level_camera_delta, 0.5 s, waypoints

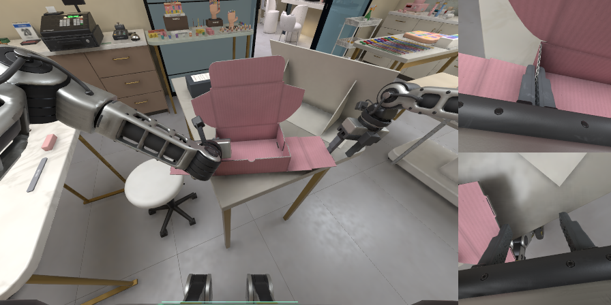R 377 404 358, -17 98 0, 98 17 1, 70. L -45 383 389, 5 52 85, 100 -10 0, 2. Base. Head 0 49. Camera 435, 0 75 66, 100 0 0

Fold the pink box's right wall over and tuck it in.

R467460501506500499501 L501505499502500503498 B500500500
